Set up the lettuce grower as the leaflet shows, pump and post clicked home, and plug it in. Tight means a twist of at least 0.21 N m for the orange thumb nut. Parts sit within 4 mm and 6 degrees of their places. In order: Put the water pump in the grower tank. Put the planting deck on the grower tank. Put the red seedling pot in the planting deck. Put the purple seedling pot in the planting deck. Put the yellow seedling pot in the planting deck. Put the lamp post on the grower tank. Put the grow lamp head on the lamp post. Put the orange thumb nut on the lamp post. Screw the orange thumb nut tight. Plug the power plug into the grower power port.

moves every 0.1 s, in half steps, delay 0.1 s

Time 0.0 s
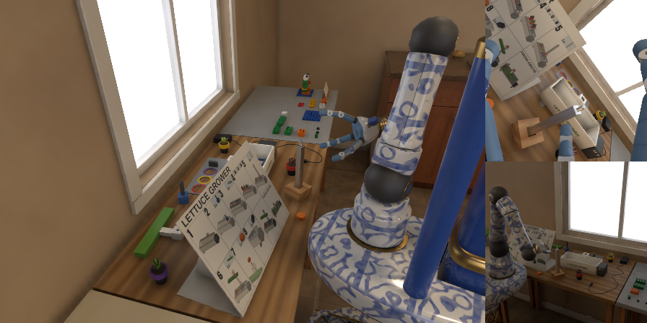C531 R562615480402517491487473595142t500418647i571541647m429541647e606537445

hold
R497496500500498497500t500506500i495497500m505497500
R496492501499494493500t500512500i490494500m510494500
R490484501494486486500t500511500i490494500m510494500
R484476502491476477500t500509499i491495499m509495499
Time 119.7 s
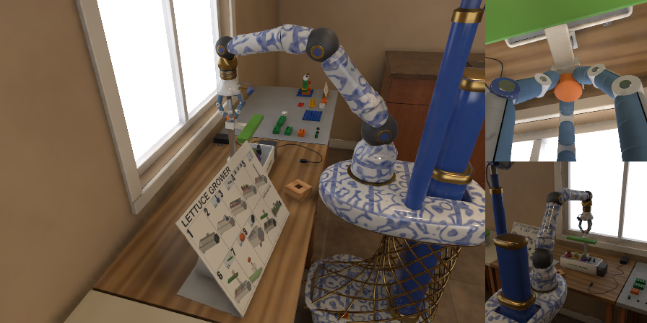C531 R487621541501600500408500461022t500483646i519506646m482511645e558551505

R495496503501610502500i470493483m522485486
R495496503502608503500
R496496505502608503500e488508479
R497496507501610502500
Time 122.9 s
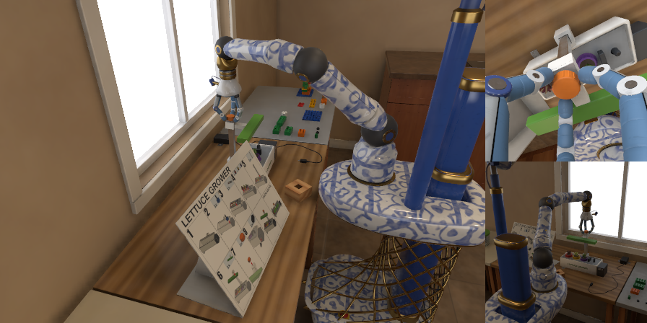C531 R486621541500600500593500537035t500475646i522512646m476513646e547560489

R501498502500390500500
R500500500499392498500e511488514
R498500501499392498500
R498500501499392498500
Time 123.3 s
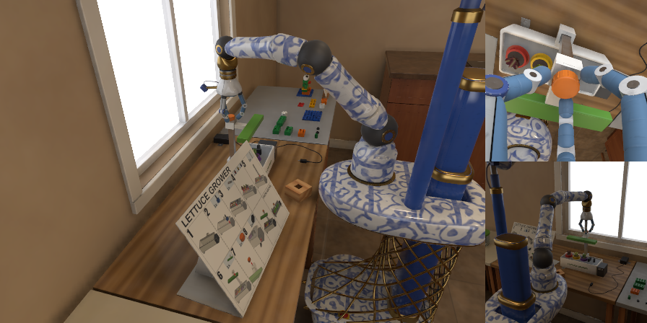C531 R486621542500600500538500592037t500473646i523513647m477513646e551557493

R501498502500390500500
R503500501500392500500
R500498500499392498500
R500500500499392498500e507494515
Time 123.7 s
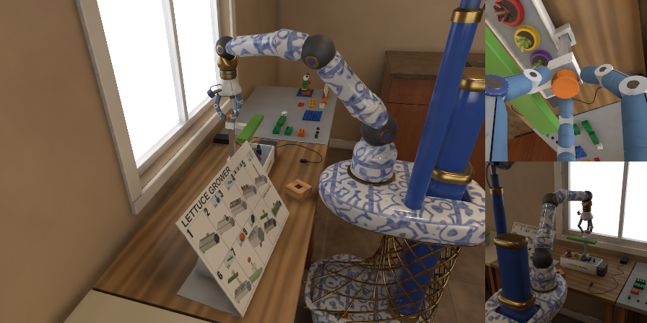C531 R486621542500600500460500592037t500473646i523513647m477513646e554554497

R500500500499392498500
R500500500500392500500
R501498502500392500500
R501498502499392498500
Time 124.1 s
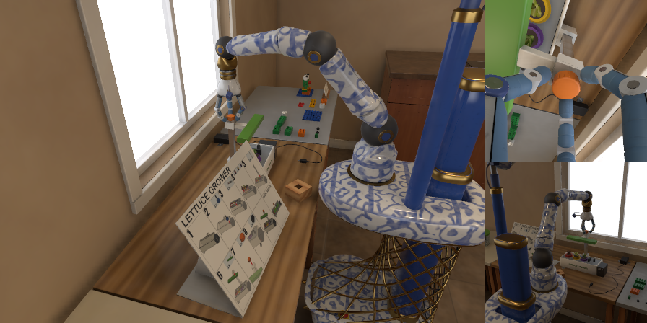C531 R486621542500600500406500535037t500473646i523513647m477513646e556552500

R500500500501390497500
R500500500500390500500
R502500499499392498500e507496512
R500500500499392498500
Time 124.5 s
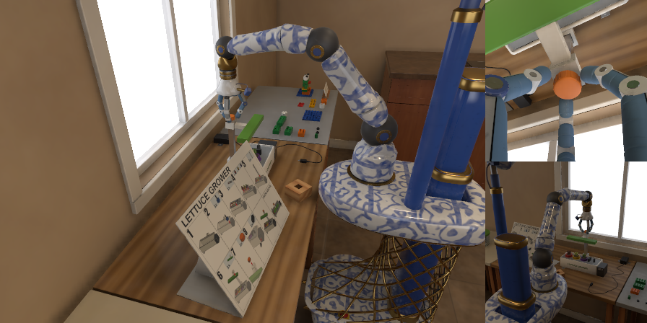C531 R486621542500600500410500457037t500473646i523513647m477513646e558550505

R498502501499392498500
R500500500500392500500
R500498500500390500500
R500498500500390500500
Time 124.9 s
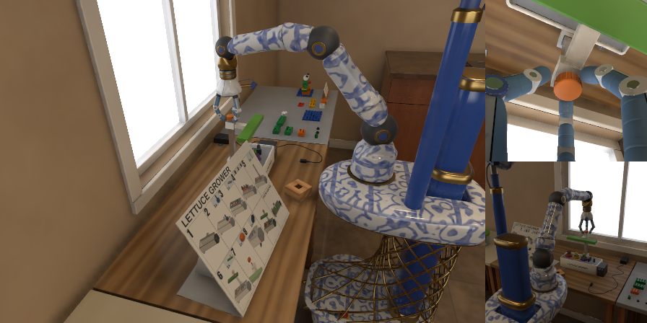C531 R486621542500600500467500405037t500473646i523513647m477513646e559550508

R501500502499392498500
R500500500499392498500e503500510
R500500500500392500500
R500500500500398500500
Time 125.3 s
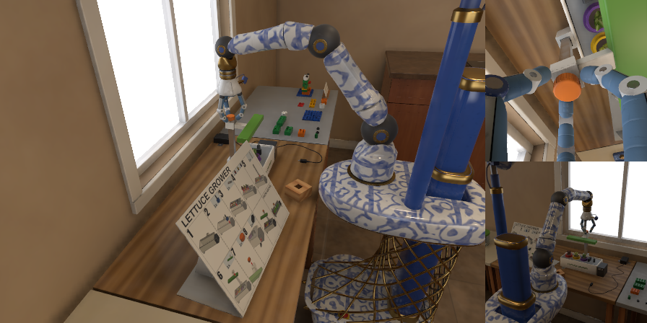C531 R486621542500600500545500411037t500473646i523513647m477513646e560550511

R501500502500436500500
R500500500500476500500
hold
hold
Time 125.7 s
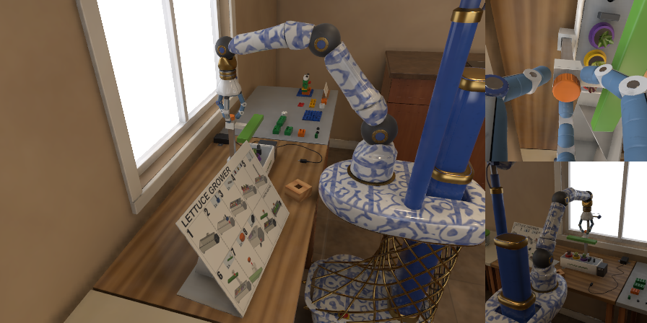C531 R486621542500600500576500435037t500473646i523513647m477513646e561549513

R500500500500502500500t500501500i498499500m502499500
R500500500500504500500t500504500i496498500m504498500
Ri496497500
Rt500504500i496497500m504498500
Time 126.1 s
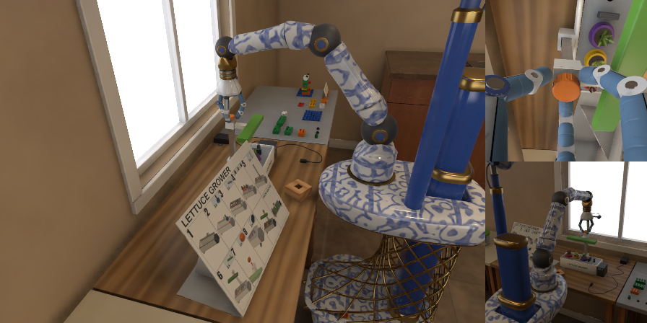C531 R486621542500600500575500433031t500476646i520511647m479512646e561549513

Rt500504501i496497500m499500500
R500498500500506500500i495498500
R500498500500544500500t500504500i499500500
R500500500500584500500t500503498i495497497m506497498
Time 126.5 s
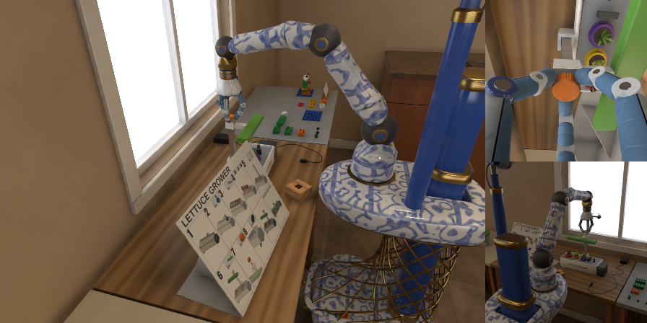C531 R486621542500600500571500430028t500479647i518510647m478512647e561549513

R500500500501606502500t500510495i485492492m515492494
R499500498501608502500t500516492i476489486m523486488
R500498500501610502500t500519490i471488482m526484484
R500498500500608500500e490504480
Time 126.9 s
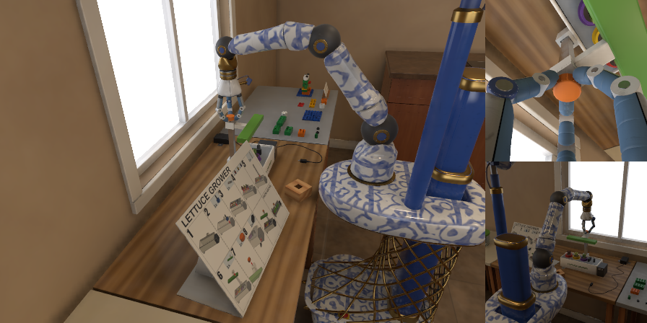C531 R486621542500600500503500400023t500482645i518506646m481511646e560549510

R499498498500608500500t500517491i471490482
R497498499501610502500
R498496501501610502500i470491482
R497496502501610502500
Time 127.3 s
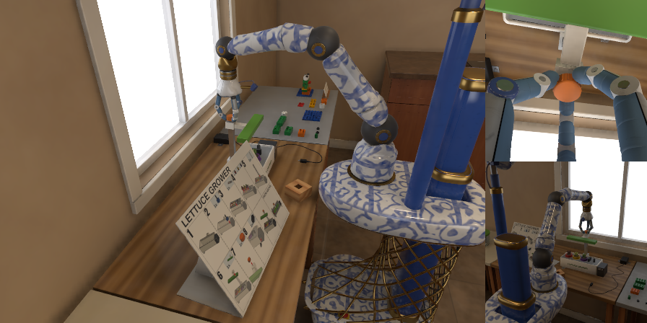C531 R487621541500600500430500428022t500483645i518506646m482511646e559550507

R497496502501608502500
R497496502501608502500i470493483m524484485e489508478
R498496504501608502500
R498496504501610502500i469493482
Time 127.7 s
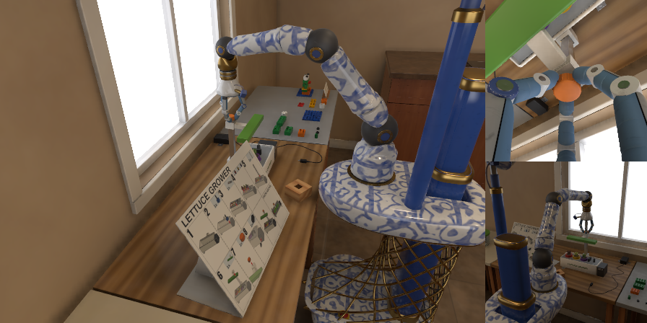C531 R486621541500600500400500499022t500483645i518506646m481511646e557551503

R499496505501610502500
R499496505501610502500
R500496507501610502500
R501496506501608502500m526486484e488512479
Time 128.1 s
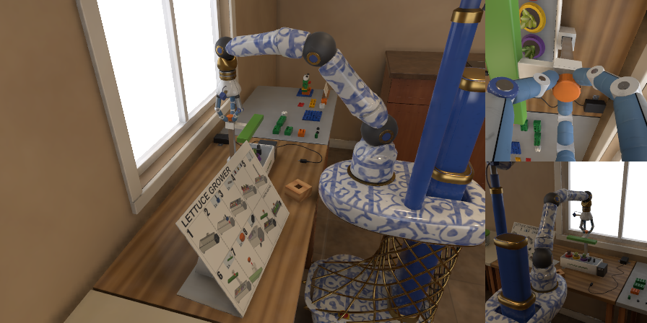C531 R486621541500600499430501572022t500483645i517507646m480510646e555552499

R501496506503608501500
R503494505503610501500
R503496505501610502500
R506494506501610502500
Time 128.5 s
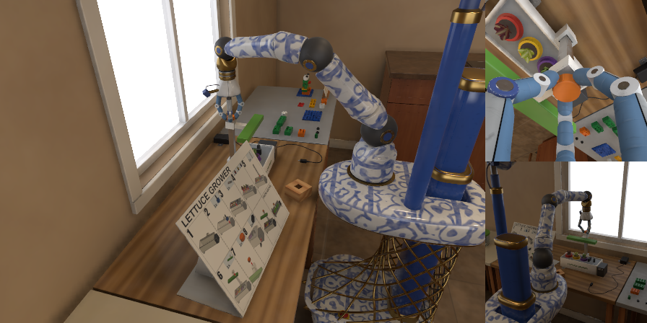C531 R486621541500600500503500600022t500483645i517507646m480510646e552555495

R505494504501608502500i470492482m527487484
R505494504500608500500e483516480
R507494503500610500500
R505494501501610502500
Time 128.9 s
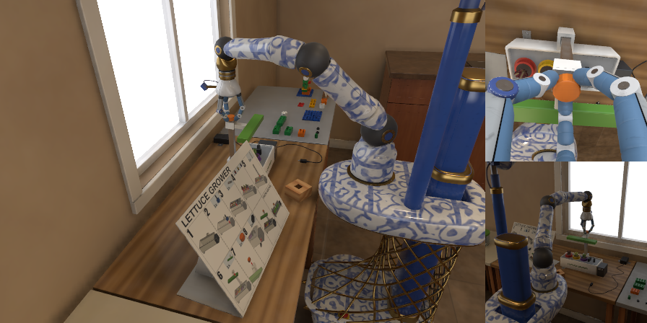C531 R485621542500600500573500568022t500483645i516507646m480510646e550558492

R507494500501610502500
R506494499500608500500
R505494497500608500500e484524482
R505494497501602502500
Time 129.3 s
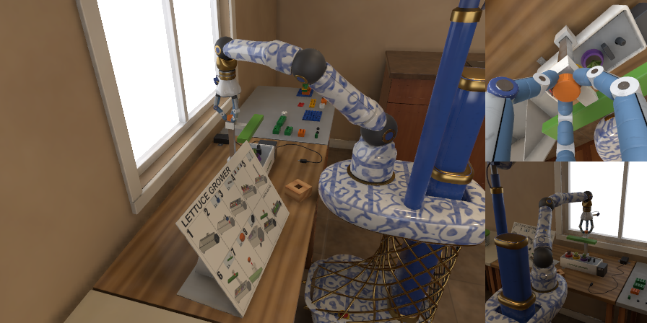C531 R486621542500600500600500495022t500483645i517507646m480510646e547561488

R504494495500566500500
R502494496
hold
Rt501516492i469493482m528487483
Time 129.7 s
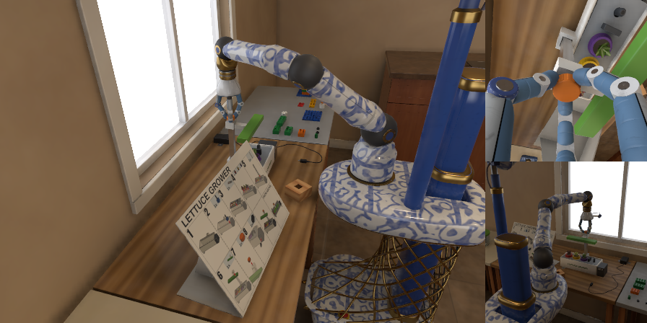C531 R486621542500600500590500457022t500483645i517508646m480510646e544565486

Rt501512494i478491488m522490488
R504494495500498500500t500504498i491498497m508496497
R504494495500496500500t500499500i500501500m499500500
Ri500501500m499501500
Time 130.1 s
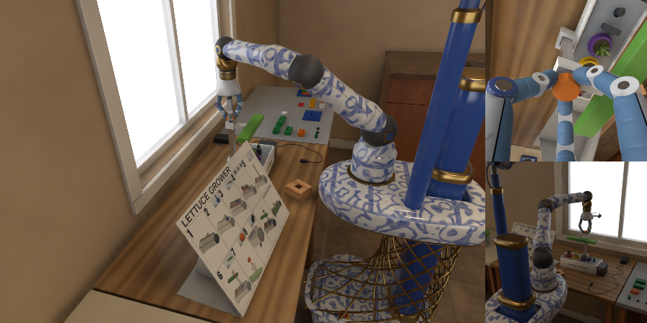C531 R486621542500600500590500457024t500481646i518507647m480510646e544564486

R502496496500490500500t500500499i501502499m498502500
R501498497500454500500t500500499i501502499m498502500
R501500497499414498500t500497499i504504499m497502500
R500500500499394498500t500496500i504504500m499501500
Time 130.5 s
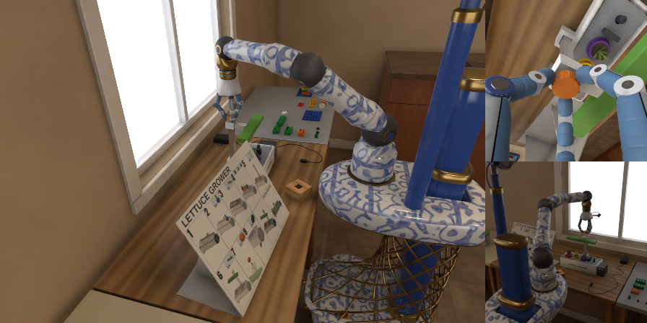C531 R486621541500600500598500478030t500478646i520510646m478512647e545563486

R500498500499390498500t500495500m500501500
R501498502500390500500t500497501i501502500m500501500e513484513
R501500502500392500500
R500500500499392498500
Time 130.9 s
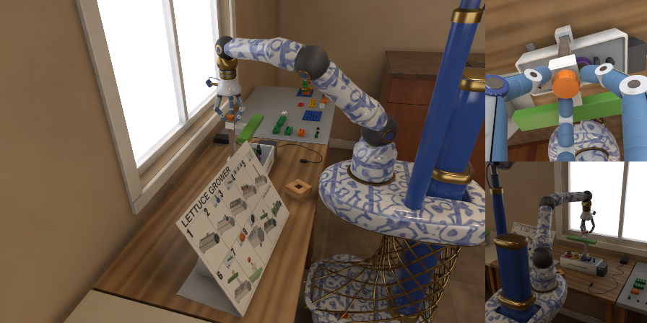C531 R486621541500600500583500555037t500473646i523513646m477513647e548559490

R501498502499392498500t500501500
R500498500500392500500
R500500500500392500500
R500500500499392498500
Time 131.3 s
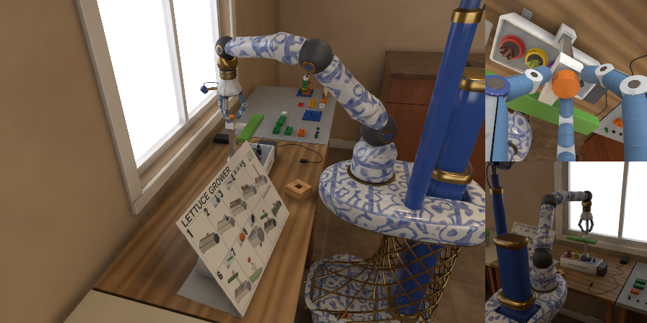C531 R486621541500600500519500598037t500474647i523513646m477513647e552556494

R501500502499390498500e509490515
R501500502500390500500
R500500500500392500500
R500498500499392498500
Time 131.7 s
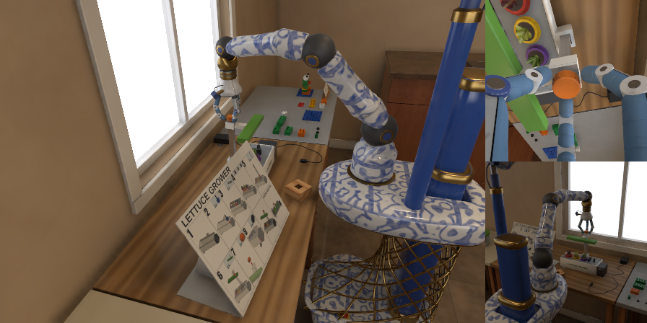C531 R486621541500600500442500582037t500474647i523513646m477513647e554553497

R500500500499392498500
R500500500499392498500
R500500500499392498500
R500500500500392500500e507496512
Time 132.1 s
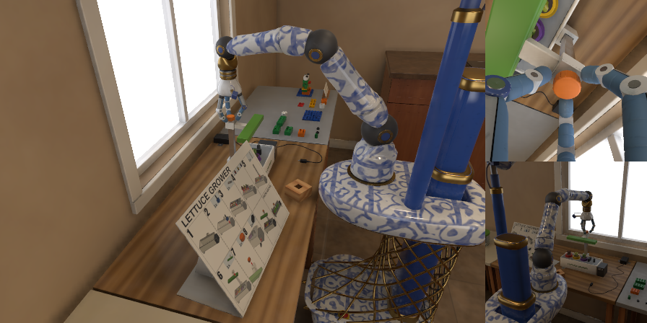C531 R486621541500600500401500516037t500474647i523513646m477513647e557551502

R500500500500392500500
R500498500499390498500
R501498502501392497500
R501500502500392500500
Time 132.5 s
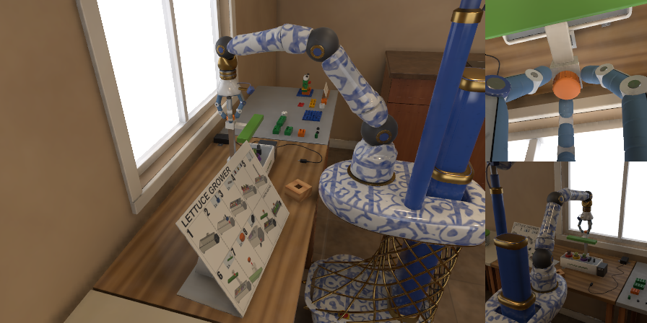C531 R486621542500600500420500440037t500474647i523513646m477513647e558551505

R500500500500390500500
R500500500500390500500
R500500500499392498500
R500500500499392498500e503500510
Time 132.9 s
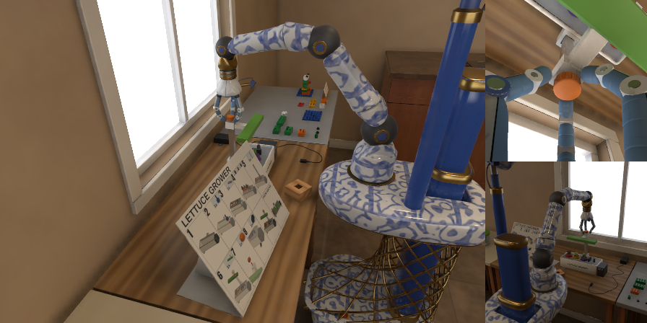C531 R486621541500600500487500401037t500474647i523513646m477513647e560550509

R500500500500392500500
R500500500500392500500
R501498502500398500500
R500500500500436500500
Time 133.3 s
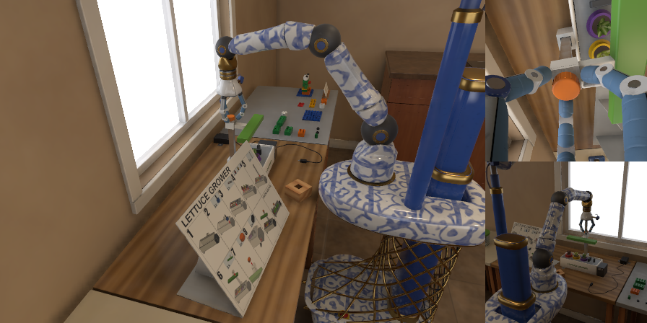C531 R486621542500600500562500421037t500474647i523513646m477513647e561549512

R502500499500476500500
hold
hold
R500500500500502500500t500503500i498499500m502499500
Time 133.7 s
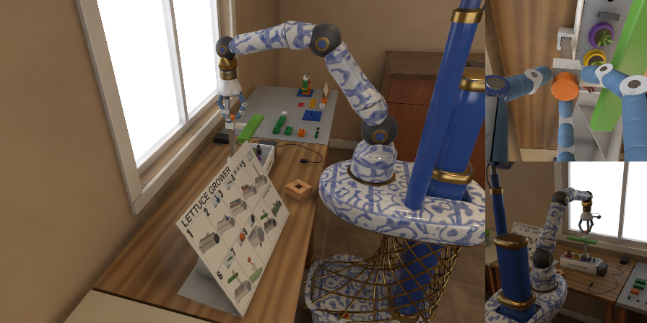C531 R486621541500600500576500435037t500474647i523513646m477513647e562549513

R500500500500504500500t500505500i496498500m504498500
Rt500505500m504498500
Rt500505500i496498500m504498500
Rt500503500i496498500m501500500
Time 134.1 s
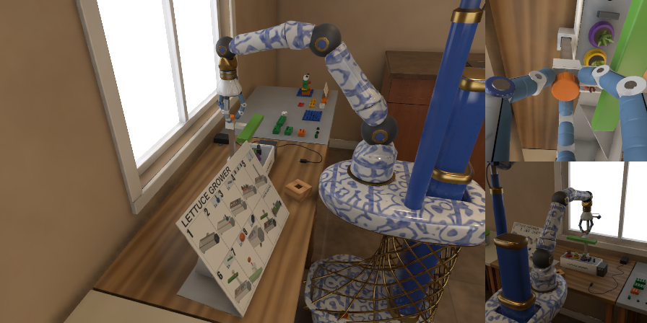C531 R486621541500600500575500434029t500478647i520511646m480512647e562549513

R500500500500508500500t500500499
R500500500500544500500t500499499i496498500
R500500500500584500500t500506498i495497498m507495497
R500498500500604500500t500515495i485492492m517489492
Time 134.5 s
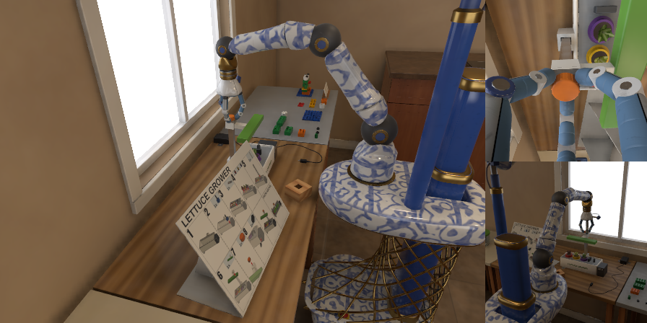C531 R486621541500600500559500419028t500478646i518509647m480513647e561549513

R499498498500608500500t500521490i476487484m525484484
R500498500501610502500t500521489i474486483m526483483e491502477
R500498500501610502500i474487483
R499498498501610502500m524482484
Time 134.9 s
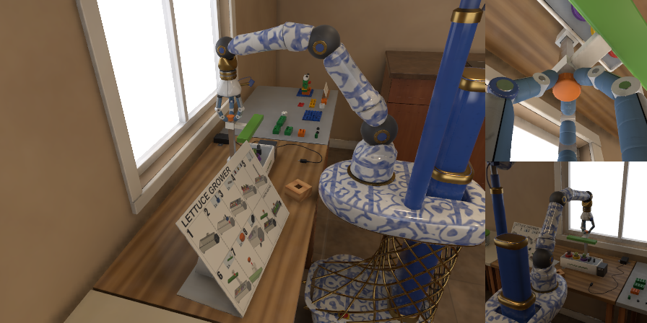C531 R486621541500600500483500401023t500482646i517508646m483513646e560550509

R500498500500608500500i473488483
R500496500500608500500m523482484
R498496501501608502500
R498496501501610502500
